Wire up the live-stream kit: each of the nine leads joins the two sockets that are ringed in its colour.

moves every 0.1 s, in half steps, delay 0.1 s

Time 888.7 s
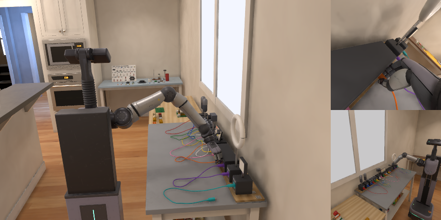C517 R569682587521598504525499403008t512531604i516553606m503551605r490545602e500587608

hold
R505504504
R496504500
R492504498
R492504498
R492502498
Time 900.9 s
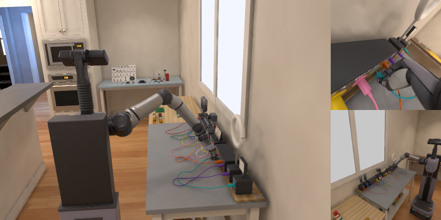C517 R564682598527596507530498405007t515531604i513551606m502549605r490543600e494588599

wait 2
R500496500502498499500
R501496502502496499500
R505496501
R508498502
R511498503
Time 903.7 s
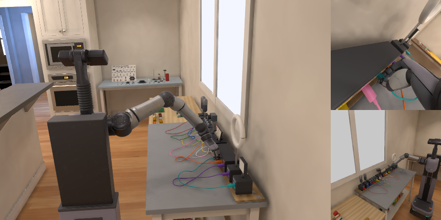C517 R568682598526596507530498405007t513531604i513552606m502550606r489543601e496591597

R492502498t501525488i504480492r501500500
hold
hold
Ri496479491
hold
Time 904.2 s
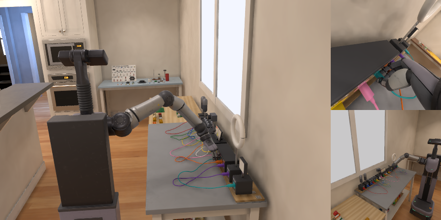C517 R567682597526596506529498404007t517530604i523551607m503548605r490543601e496590597

Rt497517493i495486495m501496498
Rt498505499i497497499m500499500
R503502505t499499500i499502500m500502500r500501500
Rt500498500i501502500m500502500r500503500
Rt500497500i501503500m500503500r500504500
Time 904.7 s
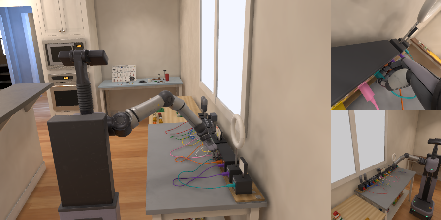C517 R567682597526596506530498404011t517528604i522553607m503550606r490544601e496591597

R499500503t499495500i501506500m500505500r500508501
R495494503t497494500i499506499m500505500r500509501
R484482500t497497500i497505499r499508501
R465468496500502500500t497499500i497503499
R440450489500510504500t498500500i497499499
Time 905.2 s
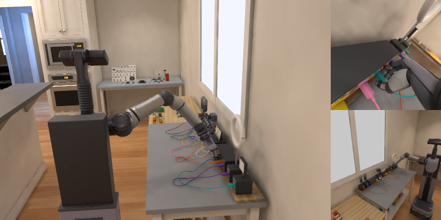C517 R566681598526596507530498405022t514523604i520559606m503556606r490555602e495589597

R428442485500520507500i499498500m501500500
R435452481499530510500e477452493
R451470480499534510500i500498500e490476492
R467486485501530509500i500499500e499492491
R479492489501522509500
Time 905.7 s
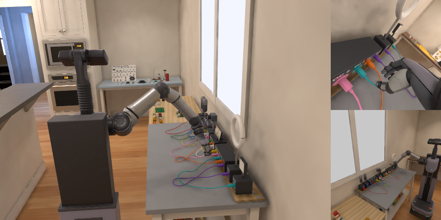C517 R553673594521598502512500401021t513523604i518556605m504556606r489556602e490578596

R486494492500514504500
R491494493499508503500
hold
R497498499
R497500499500502500500
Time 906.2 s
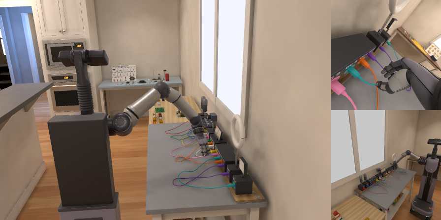C517 R552672593519598501505500400021t513523604i518556605m504556606r489556602e490578595

hold
hold
hold
B501500500
B505500500
B513500500
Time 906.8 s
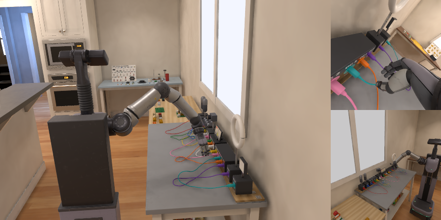C517 R552672593519598501504500400021t513523604i518556605m504556606r489556602e490578596

B523500500
B532500500
B539500500
B546500499
R498498501 B552500499
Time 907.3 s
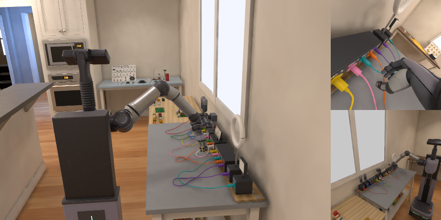C517 R551672611519598501504500400021t513523604i518556605m504556606r489556602e490578613

B558500499
B562500500
B566500500
B569500500
B571500499
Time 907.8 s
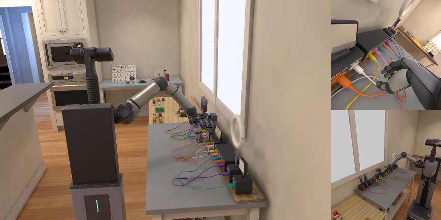C517 R549672645519598501504500400021t513523604i518556605m504556606r489556602e488578647

B572500499
B572500500
B570500500
B567500500
B564500499
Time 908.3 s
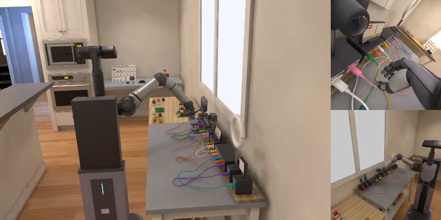C517 R548672683519598501504500400021t513523604i518556605m504556606r489556602e487578684

B559500499
B554500500
B548500500
B541499500
B533499499
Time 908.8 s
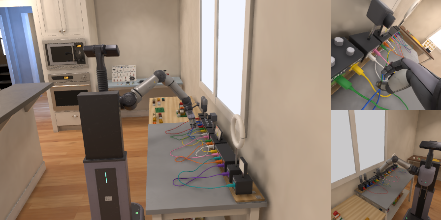C517 R547672710519598500504500400021t513523604i518556605m504556606r489556602e486578712

B525500500
B517501500
B508500500
hold
hold
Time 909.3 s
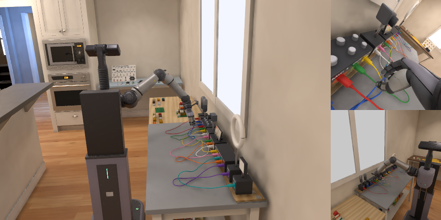C517 R547672718519598501504500400021t513523604i518556605m504556606r489556602e486578720

hold
hold
hold
hold
hold
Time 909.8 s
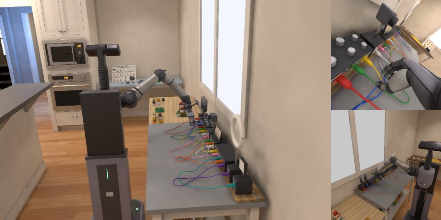C517 R547672717519598501504500400021t513523604i518556605m504556606r489556602e486578720

R513502499
R529506501
R547512504
R557516505
R557528505
R549536503
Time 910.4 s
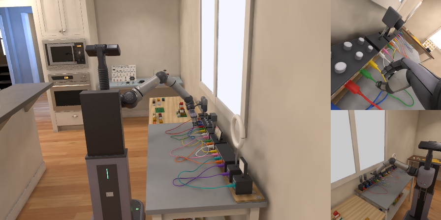C517 R555674718519598501504500400021t513523604i518556605m504556606r489556602e491586718

R533538501
R521534499
R511526498
R506518499
hold
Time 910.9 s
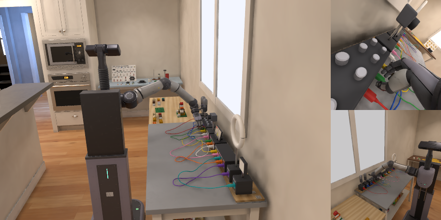C517 R561682718519598501504500400021t513523604i518556605m504556606r489556602e495595717

R500504500
hold
hold
hold
R497498499t500504500i500495500m500494500r500496500
R496498500
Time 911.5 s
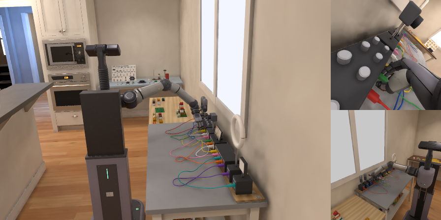C517 R562683719519598501504500400019t513523604i518555605m504555606r489555602e495596717

Rt500504500i500495500m500494499r500496500
Rt500504500i500495500m500499499r500496500
R500498500t500504500r500496500
Rt500505499i499496499m500497499r500494500
R501498502500498500500t502518493i499489495m500492497
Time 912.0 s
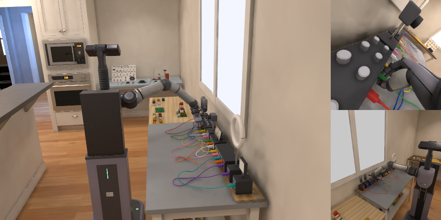C517 R561683718519598501504500400011t513527605i518551606m504551605r489548602e495596717

R501498502t504529485i499482491m500489495
R504498502t504532482i499480490m500489495r501495498
R508496505t504532483i498479491m501488495
R512496504
R517496506t505532483
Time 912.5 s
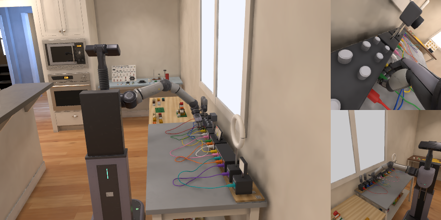C517 R562683719518598501504500400008t513530604i519550606m504550605r490546602e496597717

R520498507t505533482i497478490m500487495
R521498508
R525498511
R528498511
R531498512t507533482i498477490m501486494
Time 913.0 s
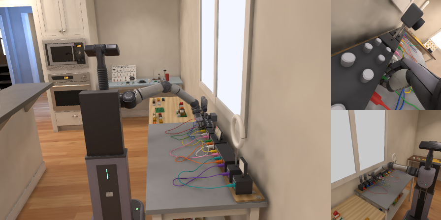C517 R563683719518598500504499400008t509530603i518550606m503550606r490548602e497600717

R532498514
R534498514
R504506502500500500500
hold
hold
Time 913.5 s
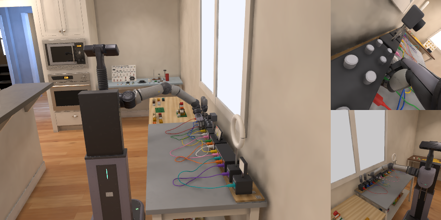C517 R564683719517599500503499400007t507531603i516551606m501551607r489548603e497601716

R507504503
hold
hold
R498504501
R492504498
R490504499
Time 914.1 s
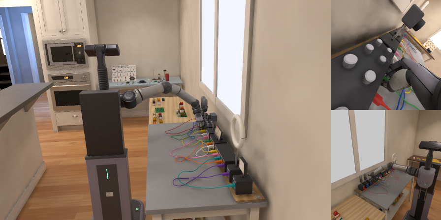C517 R564683719517599500503499400007t508530603i516550606m501550607r489548603e497600716

hold
hold
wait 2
R495504499t503518493i500488496m502493497r500498499
Rt499500500i500499500m500499500r500501500
Rt500499500i500501500m499501500r500502500
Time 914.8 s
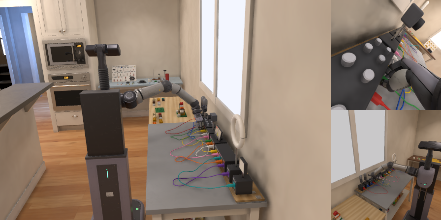C517 R563683719518598500504499400008t509529604i517550606m502550607r490548603e497598716

R495502499t500498500i499503500m499503500r500503500
Rt500497499i499504499m500504499r500504500
R495496499t501494500i500507499m500507499r500506500
Rt503494500i501504499m501505499r500506500
R493492500t503498501m502502499
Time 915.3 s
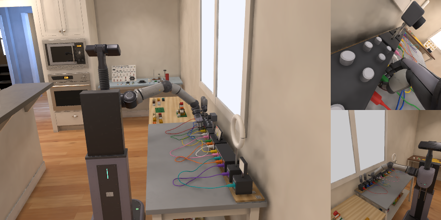C517 R562683718517599500503499400020t509523604i516556606m501556606r490553602e496598716

R488486500i501499500
R477474500
R460456499m500499500
R442444497t501500500
R431448495e458418511
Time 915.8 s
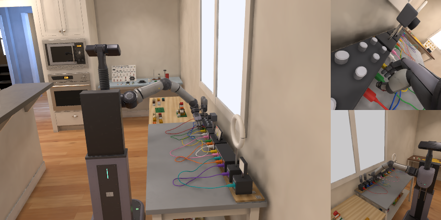C517 R558679719517599500504499400021t512522605i518556605m503557605r490556602e493589717

R431460495501500497500
R443474495
R456484496
hold
R487496498
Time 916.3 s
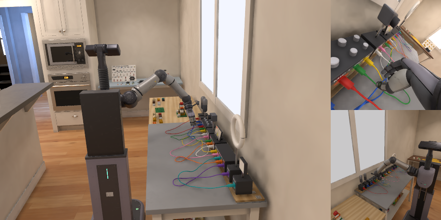C517 R547672718519598501504500400021t512522604i518556605m503556605r490556602e486578719

hold
hold
hold
R477490493t500493500i500507500m500507500r500507500
R451480485
R417464471
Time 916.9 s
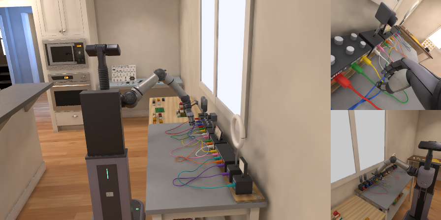C517 R544671717518598500504500400028t512519605i518560605m503560605r490560603e484575718

R390452461
R374446454e413414487
R369446453e405418482
R380452456e410430479
R397458461e423444476
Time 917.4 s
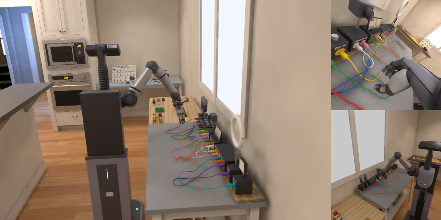C517 R522662709519598501504500400035t512516604i518563605m503563605r490563603e467558715

R421468470e441460479
R443476478e455472483
R462486488
R477490493
R487494498
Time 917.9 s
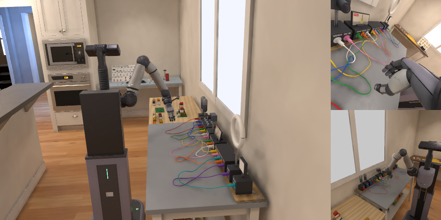C517 R508656704519598501504500400035t512516604i518563605m503563605r490563603e458552712

R493496500
hold
R497498499
hold
hold
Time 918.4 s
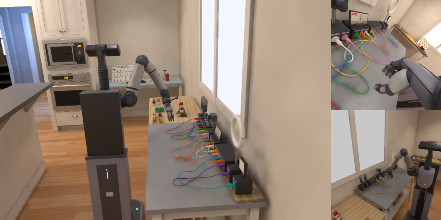C517 R507656704518598500504500400035t512516604i518563605m503563605r490563603e457552712

hold
hold
hold
hold
hold
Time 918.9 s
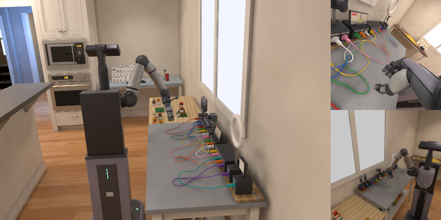C517 R507656703518598500504500400035t512516604i518563605m503563605r490563603e457552712

done
